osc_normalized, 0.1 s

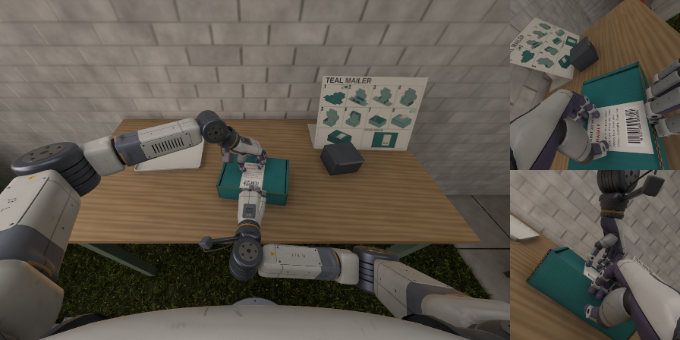R 446 22 838, 65 -5 -76, 76 -5 65, 14, tips 15 30 124, 21 60 125, 4 58 123, -12 58 120, -27 66 110. L 554 12 872, 3 -1 -100, -31 95 -2, 47, tips 15 -19 124, 21 -74 126, -4 -89 127, -13 -74 121, -27 -77 109. Base. Head 0 50. Camera 126 0 1365, 64 0 -76, 0 -100 0

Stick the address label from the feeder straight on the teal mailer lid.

[0.000, 0.000, 0.000, 0.000, 0.000, 0.000, 0.58, 0.000, 0.000, 0.000, 0.000, 0.000, 0.000, 0.001, 0.011, 0.004, 0.000, 0.000, 0.000, 0.000, 0.000, 0.000, -0.048, 0.003, -0.002, 0.000, 0.000, 0.000, 0.25, 0.000, 0.000, 0.000, 0.000, 0.000, 0.000, 0.003, 0.008, -0.013, 0.000, 0.000, 0.000, 0.000, 0.000, 0.000, 0.000, 0.000, 0.000, 0.000, 0.000]
